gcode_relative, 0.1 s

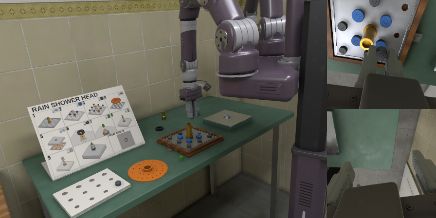R 263 -491 316, 1 0 -100, 0 -100 0, 94. L 333 37 125, 0 1 -100, -24 -97 -1, 18. Base. Camera -255 953 510, 60 -74 -31, -79 -61 -10

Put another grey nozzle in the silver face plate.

T2 G91 G1 X-2.8 Y-8.7 Z-13.5 A0.0 B0.0 C0.0 S0.0
